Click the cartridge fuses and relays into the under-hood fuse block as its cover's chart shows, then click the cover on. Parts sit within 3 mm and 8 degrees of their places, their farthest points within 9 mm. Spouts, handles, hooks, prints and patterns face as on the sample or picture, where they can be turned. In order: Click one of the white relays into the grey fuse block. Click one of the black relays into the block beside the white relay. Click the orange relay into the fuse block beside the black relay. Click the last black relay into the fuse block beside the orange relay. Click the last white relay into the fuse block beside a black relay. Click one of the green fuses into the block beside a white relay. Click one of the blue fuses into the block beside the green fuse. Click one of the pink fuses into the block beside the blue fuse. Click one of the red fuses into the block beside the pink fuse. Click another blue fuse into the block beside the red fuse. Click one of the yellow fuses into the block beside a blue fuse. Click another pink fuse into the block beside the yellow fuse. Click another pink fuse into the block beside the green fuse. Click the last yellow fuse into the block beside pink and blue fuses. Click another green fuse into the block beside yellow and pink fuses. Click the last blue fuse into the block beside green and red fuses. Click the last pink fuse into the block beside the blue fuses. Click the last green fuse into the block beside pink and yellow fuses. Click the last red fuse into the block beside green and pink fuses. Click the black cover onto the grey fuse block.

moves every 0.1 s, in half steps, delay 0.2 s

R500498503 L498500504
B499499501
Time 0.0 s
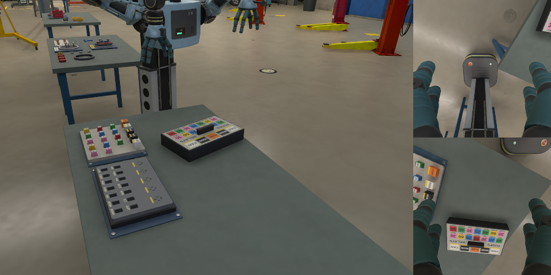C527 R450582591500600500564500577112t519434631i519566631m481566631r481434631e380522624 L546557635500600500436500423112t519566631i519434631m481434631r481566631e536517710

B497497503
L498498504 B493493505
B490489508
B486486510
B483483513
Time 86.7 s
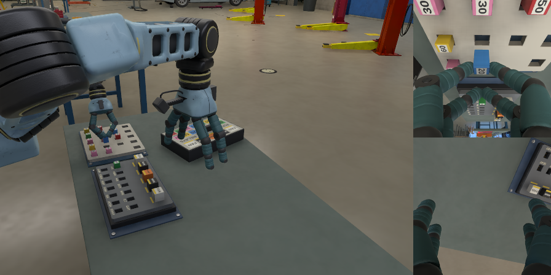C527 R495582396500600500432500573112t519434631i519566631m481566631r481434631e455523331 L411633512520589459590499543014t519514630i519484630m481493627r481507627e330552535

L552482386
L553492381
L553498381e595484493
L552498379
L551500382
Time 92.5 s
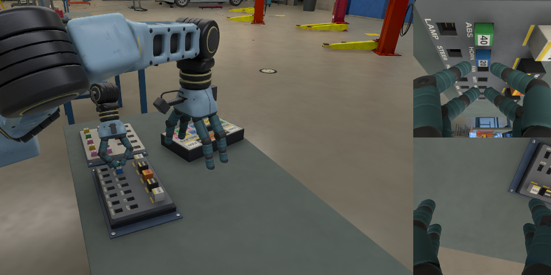C527 R496582396500600500432500573112t519434631i519566631m481566631r481434631e455523331 L433635467520589459590500543022t518517629i519479631m481488628r481512628e369550529

L415498592m500494502r500506502
L411508594
L414514587
L421520581
L430524569e406528498
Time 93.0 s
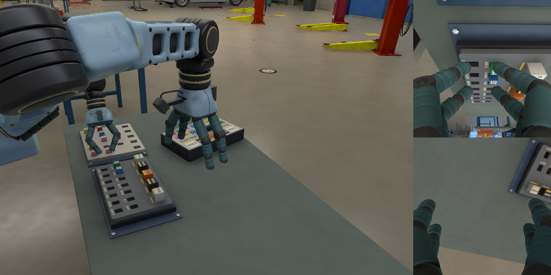C527 R495582396500600500432500573112t519434631i519566631m481566631r481434631e455522331 L416632485521589459590499543027t518521630i519478631m481479631r481521631e342549535

L441526560
L450526550
L463524540
L476518524
hold
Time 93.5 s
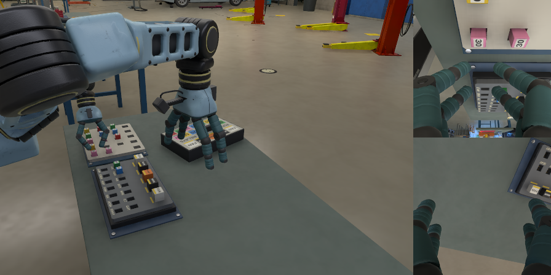C527 R495582396500600500432500573112t519434631i519566631m481566631r481434631e455523331 L405637497520589459590499543027t518521630i519478631m481479631r481521631e327554534

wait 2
L497500500
hold
L497504500
L498512501
Re503500500 L498520501e506514501
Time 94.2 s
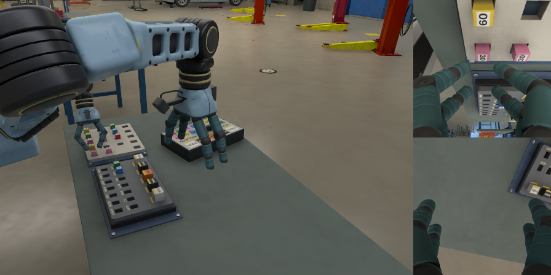C527 R495582396500600500432500573112t519434631i519566631m481566631r481434631e455523331 L403639499520589459590500543027t518521630i519478631m481479631r481521631e325555534

L498524501e506516501
L499522498e506516501
L499518498e506512501
L497514500e503508500
L497508500e503504500
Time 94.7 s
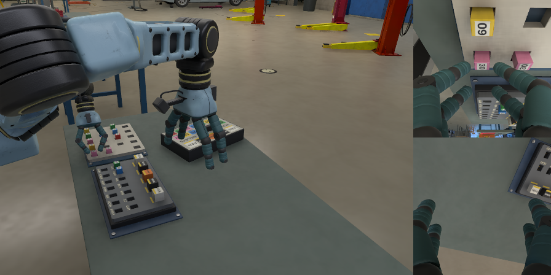C527 R495582396500600500432500573112t519434631i519566631m481566631r481434631e455523331 L403643499520589459590500543027t518521630i519478631m481479631r481521631e326557534

Le500504500
hold
hold
hold
Lt501496500i500504500m500505500r500495500
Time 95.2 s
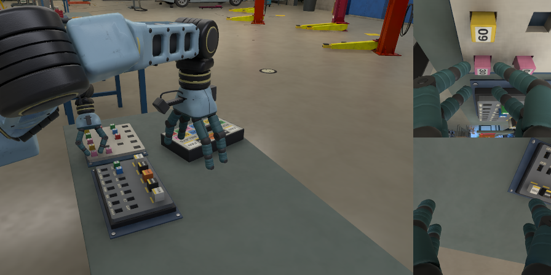C527 R495582396500600500432500573112t519434631i519566631m481566631r481434631e455523331 L403644499520589459590500543027t518521630i519478631m481479631r481521631e326558534

hold
hold
Lt500496500i500504500m500504500r500496500
Li500504500
Lt500499500i500503499m500503499r500497499
Lt500496498i500507497m500508497r500492497
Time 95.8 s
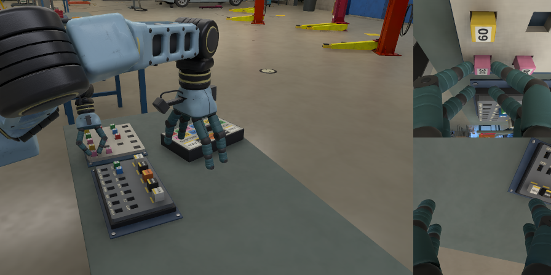C527 R495582396500600500432500573112t519434631i519566631m481566631r481434631e455523331 L403644499520589459590500543018t519517631i519483631m481484631r481516631e326558534

Lt500493497i500512495m500512495r500488495
L499496498i500511496
L499478498t500493498i500511496r500493497
L500456497
L510430487
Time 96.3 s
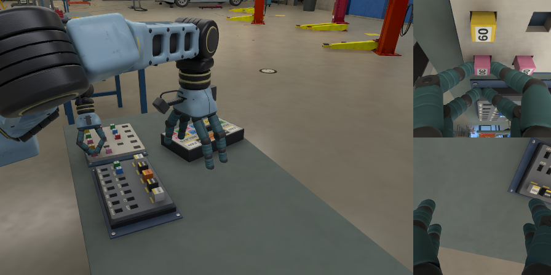C527 R495582396500600500432500573112t519434631i519566631m481566631r481434631e455523331 L403644499520589459590500543014t519515630i519485630m481493628r481507628e326558534

L523416468
L545426441
L566448416
L581472399e623478506
L588488389e640486498
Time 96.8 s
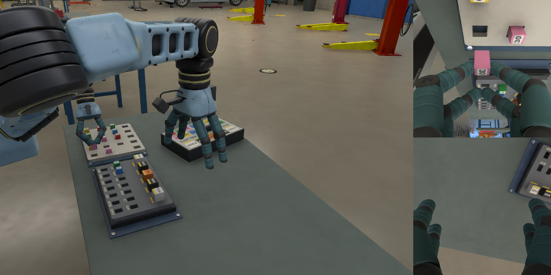C527 R495582396500600500432500573112t519434631i519566631m481566631r481434631e455523331 L408630493520589459590499543014t519515630i519485630m481493628r481506628e330553535

L588494386e645492486
L588498386e644494475
L583500392e632504466
L576506400e621504459
L565516415e600514458
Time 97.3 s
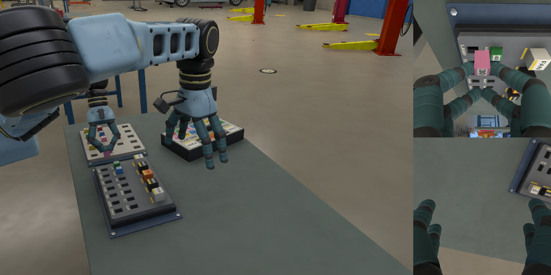C527 R496582396500600500432500573112t519434631i519566631m481566631r481434631e455523331 L424628474519589460590500543014t519515630i519485630m481493628r481506628e353551534

Re501498502 L553526432
L533536455
L517536476
L504530492
hold
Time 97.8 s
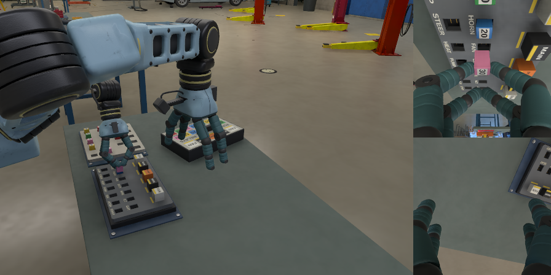C527 R496582396500600500432500573112t519434631i519566631m481566631r481434631e455522331 L438633457519589459590500543014t519515630i519485630m481493628r481506628e375554526

hold
hold
hold
L498502501500500497500
L497504503
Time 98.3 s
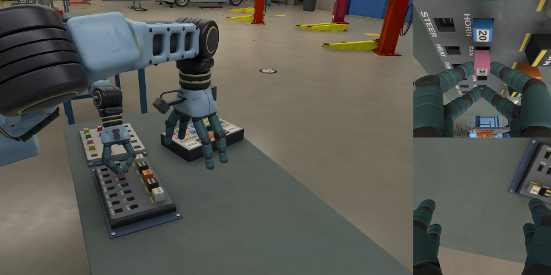C527 R495582396500600500432500573112t519434631i519566631m481566631r481434631e455522331 L438636457520589459590500543014t519515630i519485630m481493628r481506628e375555526

L497508503500500497500
L497510503
L498510501
L497510500
L497508500
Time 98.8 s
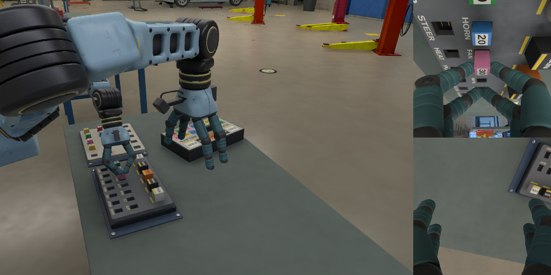C527 R495582396500600500432500573112t519434631i519566631m481566631r481434631e455522331 L438637457521589459590499543014t519515630i519485630m481493628r481506628e375556526

hold
hold
hold
L500504500t500490496i500516494m500509496r500491496
L500506500t500479490i500530484m500523486r500477486
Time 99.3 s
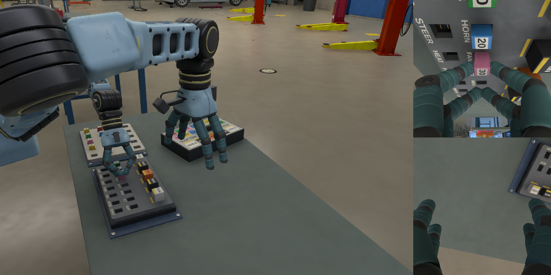C527 R495582396500600500432500573112t519434631i519566631m481566631r481434631e455522331 L438638457521589459590498543014t519515630i519485630m481493628r481506628e375556526

L500514500t500470481i500543468m500535471r500465471
L502520499t500470481i500544466m500535470r500465470
L502524499t500470481i500545465m500535469r500465469
L502526499t500471482
L502522499
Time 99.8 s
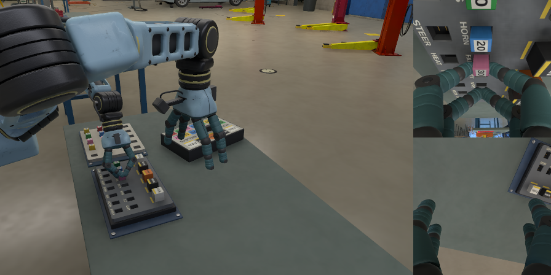C527 R495582396500600500432500573112t519434631i519566631m481566631r481434631e455522331 L439640457521589459590499543011t519512629i519485630m481495627r481505627e376557525

L500518500
L498508501
L498500504
L498498504
hold
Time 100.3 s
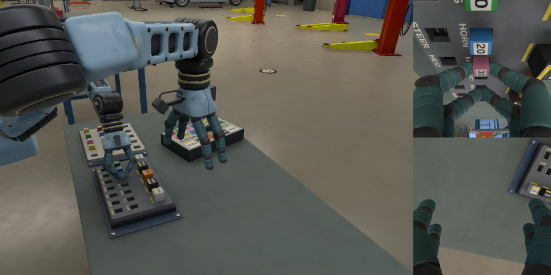C527 R495582396500600500432500573112t519434631i519566631m481566631r481434631e455522331 L439640457520589460590499543011t519513629i519485630m481495627r481504627e376558525

hold
L498500501500500497500
hold
hold
hold
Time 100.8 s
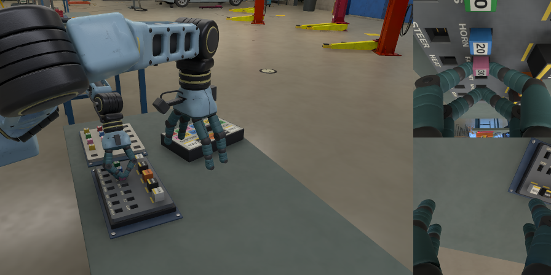C527 R495582396500600500432500573112t519434631i519566631m481566631r481434631e455522331 L439640457521589459590499543012t519513629i519485630m481495627r481504627e376558525

L497498503t500484492i500527486m500520487r500480487
Lt499500500i500499500m500501500r500501500
L496498501t500502500i500498500m500498500r500502500
L494496499t500504500i500496500m500496500r500504500
L494482499t500504500i500497500m500496500r500503500
L493464503
L490450526i500499500m500495501r500505501
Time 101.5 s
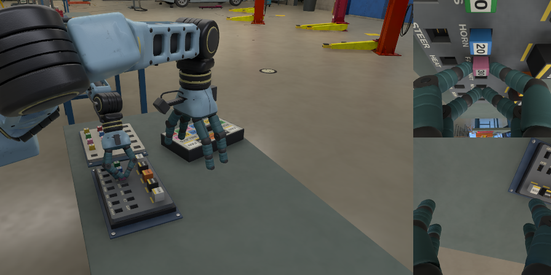C527 R496582396500600500432500573112t519434631i519566631m481566631r481434631e455522331 L438640457521589459590498543019t519516629i519481630m481492628r481508628e376557525

L481448553t500501501m500492502r500509502
L474460585t500502501i500499500m500491502r500510502
L468478607t500503501m500492502r500508502
L463492620i500499501m500494502r500506502
L462500625500500503500t500502501i500499501
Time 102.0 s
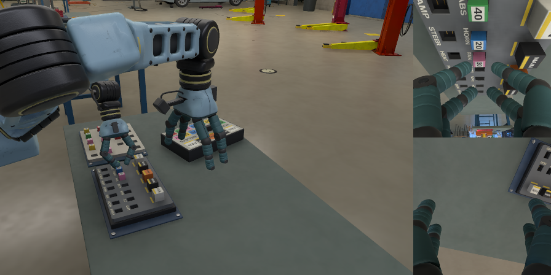C527 R496582396500600500432500573112t519434631i519566631m481566631r481434631e455522331 L436632464522589460590498543023t519519630i519480630m481485629r481516629e368553529

L460504627m500497501
L462506628
L462508628
L462508628
L462508628
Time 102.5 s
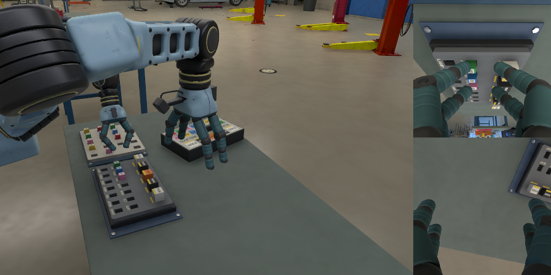C527 R495582396500600500432500573112t519434631i519566631m481566631r481434631e455522331 L428631491521589459590499543027t519522631i519478631m481479631r481521631e347555535

L462508625
L464510618501502502500
L465514610e483502501
L469518596e489504499
L474520582501500502500
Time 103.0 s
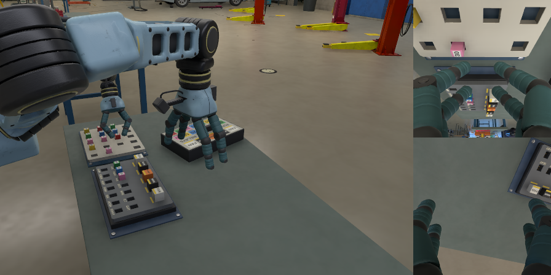C527 R495582396500600500432500573112t519434631i519566631m481566631r481434631e455523331 L421633517520589459590499543027t519522631i519478631m481478631r481521631e338558536

L480522565
L484524551
L489518532
hold
hold
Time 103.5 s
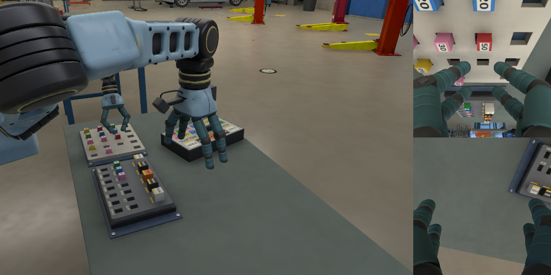C527 R495582396500600500432500573112t519434631i519566631m481566631r481434631e455522331 L416638532519589459591500542027t519522631i519478631m481478631r481521631e337559535

hold
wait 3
L500498497
hold
hold
hold
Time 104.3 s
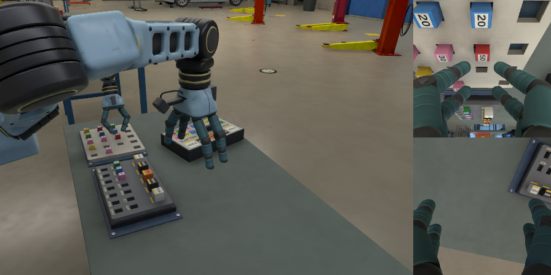C527 R495582396500600500432500573112t519434631i519566631m481566631r481434631e455522331 L416639533519589459591500543027t519522631i519478631m481478631r481521631e338560535

hold
L499508498
L499518498
L499524498
L498524501
L498520501500498500500
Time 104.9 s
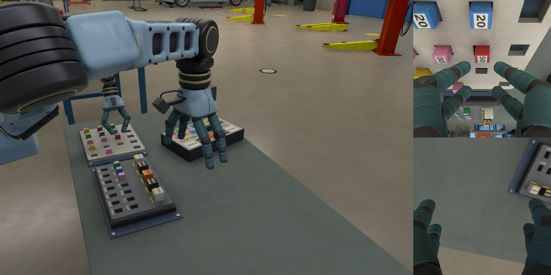C527 R495582396500600500432500573112t519434631i519566631m481566631r481434631e455522331 L416641533519589459591500542027t519522631i519478631m481478631r481521631e338561535

L497516500
L499510498
hold
hold
hold
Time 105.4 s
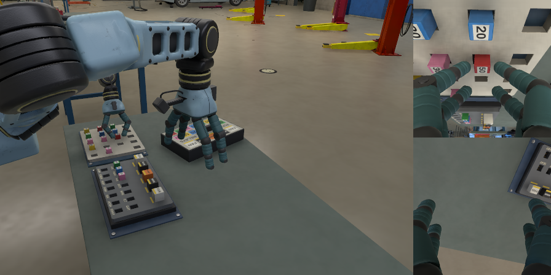C527 R495582396500600500432500573112t519434631i519566631m481566631r481434631e455522331 L416644533519589459590500543027t519522631i519478631m481478631r481521631e339562535

Lt500495500i500506500m500505500r500495500
hold
Lt500495500i500506500m500505500r500495500
Li500502500r500498500
Lt500497499i500506498m500505498r500495498
Lt500494498i500511496m500509497r500491497
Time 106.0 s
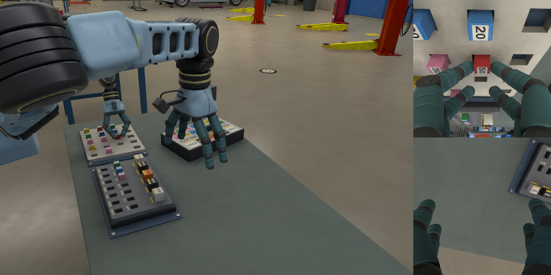C527 R495582396500600500432500573112t519434631i519566631m481566631r481434631e455522331 L416644533519589459590500543018t519517631i519483632m481483631r481517631e339562535

L497496500t500492496i500514494m500512495r500488495
L497478500t500492497
L499456496t500492497i500513495r500493497
L505432483m500503499r500496499
L508418463
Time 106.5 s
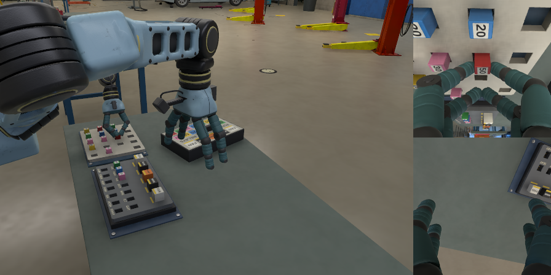C527 R495582396500600500432500573112t519434631i519566631m481566631r481434631e455522331 L416641533520589459590500543014t519515630i519485631m481493627r481507627e338561535

L518426429
L527446399
L535470377e525480503
L537486368e540482499
L539494363
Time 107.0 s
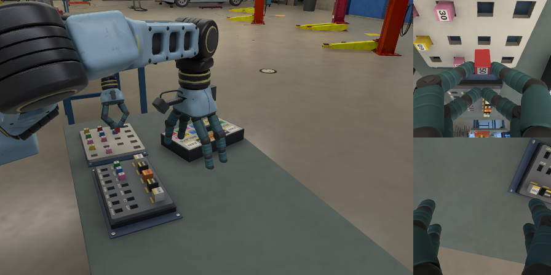C527 R495582396500600500432500573112t519434631i519566631m481566631r481434631e455522331 L420629521520589460590500543014t519515630i519485631m481493627r481506627e336556536

L538496362
L537498360
L538498359
L538498359
L540500361
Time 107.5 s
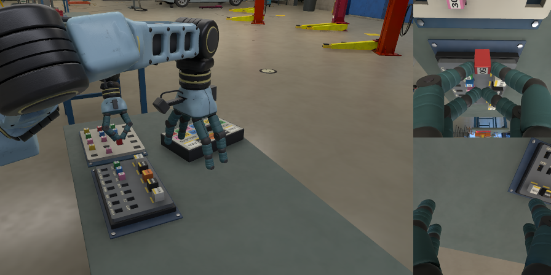C527 R495582396500600500432500573112t519434631i519566631m481566631r481434631e455522331 L430628491519590460590500543014t519515630i519485631m481493627r481506628e350553535

L538500362
L538500362e601490460
L534500370e601490453
Re503502500 L533504381
L527514399e578508453
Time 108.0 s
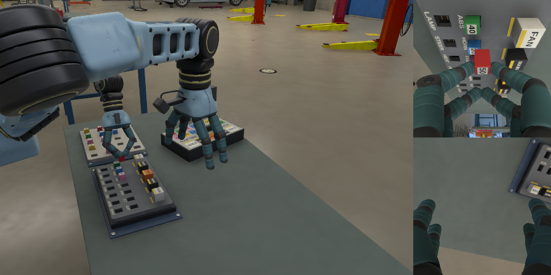C527 R496582396500600500432500573112t519434631i519566631m481566631r481434631e455522331 L438628463519590460590500543014t519515630i519485631m481493627r481506628e370552528

Re503508500 L520526420e565514456
L514532448e547516465
L506538472
L501528489
hold
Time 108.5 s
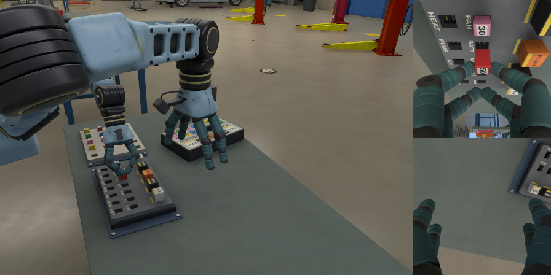C527 R496582396500600500432500573112t519434631i519566631m481566631r481434631e455522331 L443633449519589459590500543014t519515630i519485631m481493627r481506628e382553521

hold
hold
hold
L497502500503502497500
L497504500505502496500
L497508500
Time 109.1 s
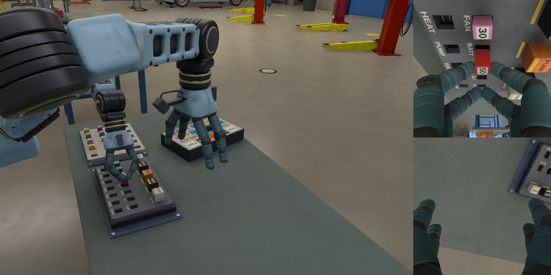C527 R496582396500600500432500573112t519434631i519566631m481566631r481434631e455523331 L443636448519589459590500543014t519515630i519485631m481493627r481506628e383555520

L497510500
L496512501
L496510501
L497508500
hold
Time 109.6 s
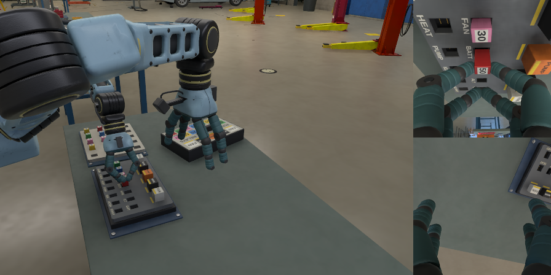C527 R496582396500600500432500573112t519434631i519566631m481566631r481434631e455523331 L443637448520590461591498542014t519515630i519485631m481493627r481506628e384555520

hold
hold
L498504501t500489496i500518493m500508497r500493497
L498506501t500478490i500532482m500522487r500479487
L500514500t500469481i500544465m500534472r500466472
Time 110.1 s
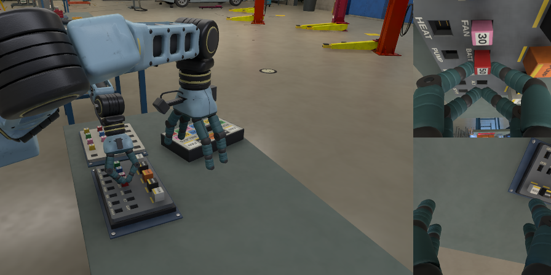C527 R495582396500600500432500573112t519434631i519566631m481566631r481434631e455523331 L443638448520590461591498542014t518515630i519485631m481493627r481506627e384556519

L500520500t500468480i500545463m500534470r500466470
L500524500i500546462m500534470r500466470
L500528500
hold
L501518502
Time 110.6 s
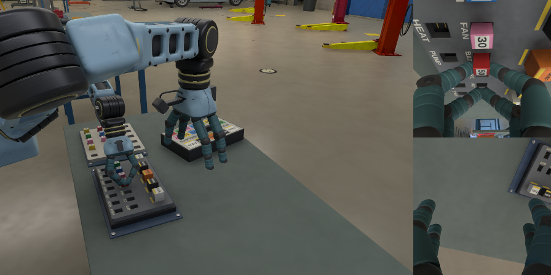C527 R495582396500600500432500573112t519434631i519566631m481566631r481434631e455523331 L443640447520590461591498542011t518513629i519486630m481495627r481504627e385557519

L500508503
L500500503
L500498503
hold
hold
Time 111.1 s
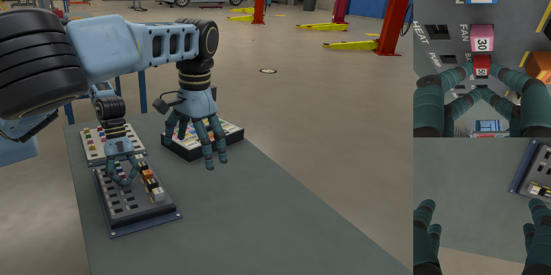C527 R496582396500600500432500573112t519434631i519566631m481566631r481434631e455523331 L443640448520590461591498542011t518513629i519485630m481495627r481504627e385557519

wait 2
Lt500476487i500538475m500528480r500472480
Lt500491496i500515494m500510494r500490494
L498498501t500501500i500499500m500499500r500501500
Lt500503500i500497500m500497500r500503500
Lt500505500i500496500m500496500r500504500
hold
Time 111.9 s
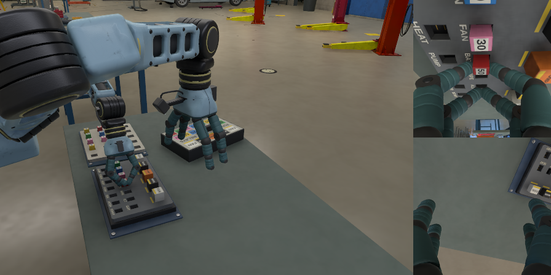C527 R496582396500600500432500573112t519434631i519566631m481566631r481434631e455523331 L443640448520590461591498542017t518515629i519482631m481493627r481507628e384557519

Lt500501500
Lt500500501m500495501r500506501
Lt500501501i500499500m500492502r500509502
L496500501t500503501m500491503r500510503
L494496499t500503501i500499500m500492503
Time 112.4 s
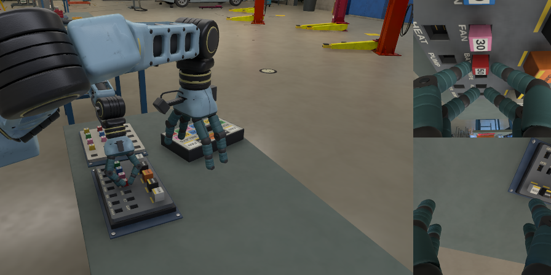C527 R496582396500600500432500573112t519434631i519566631m481566631r481434631e455523331 L443640448520590461591498542022t518518630i519480631m481489628r481511628e384557519

L496478501r500505502
L493458508m500497501r500503501
L486448534
L476448566m500498500
L465464597
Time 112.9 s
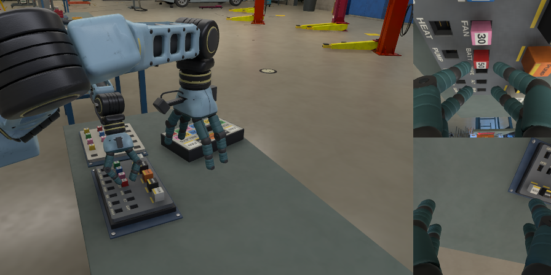C527 R496582396500600500432500573112t519434631i519566631m481566631r481434631e455523331 L442635449521590461591498542026t518521631i519479631m481480631r481521631e382554521

L458480621498500501500e407490554
L454494632
L454502637
L452506638
L450506640
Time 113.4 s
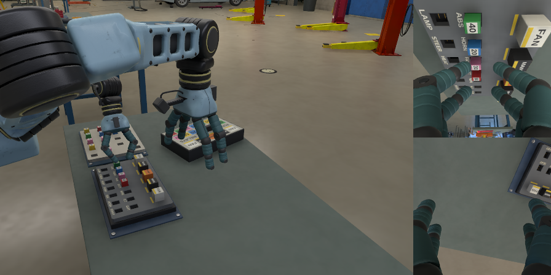C527 R495582396500600500432500573112t519434631i519566631m481566631r481434631e455523331 L436631470521590461590498543026t518521631i519479631m481478631r481521631e368552530

L450506640
L450506640
L450506640
L450508640
L452508641500500503500
